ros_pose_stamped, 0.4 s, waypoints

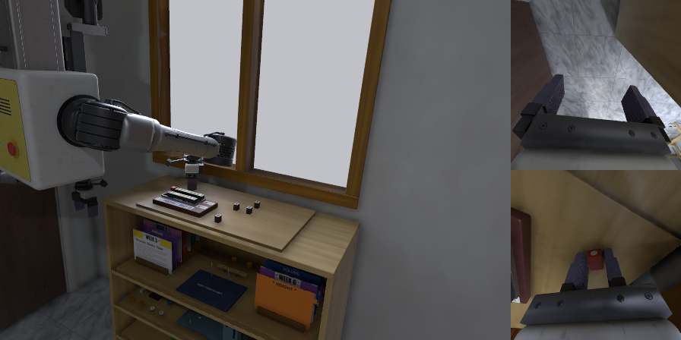R 553 -8 832, 0 0 -100, 72 70 0, 29. L 278 353 694, 0 0 -100, 0 -100 0, 94. Base. Camera -394 -975 1326, 79 54 -29, 58 -81 6
right_pose: {position: {x: 0.5527, y: -0.0081, z: 0.8324}, orientation: {x: 0.389, y: 0.921, z: 0.002, w: 0.002}}
right_gripper: {position: 0.0289}
left_pose: {position: {x: 0.2778, y: 0.3527, z: 0.6940}, orientation: {x: -1.000, y: 0.000, z: 0.000, w: 0.000}}
left_gripper: {position: 0.0940}
base: {forward: 0.0000, left: 0.0000, turn_left: 0.000}

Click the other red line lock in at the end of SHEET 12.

right_pose: {position: {x: 0.5525, y: -0.0080, z: 0.8464}, orientation: {x: 0.389, y: 0.921, z: -0.005, w: 0.012}}
left_pose: {position: {x: 0.2777, y: 0.3525, z: 0.6937}, orientation: {x: -1.000, y: 0.000, z: 0.000, w: 0.000}}
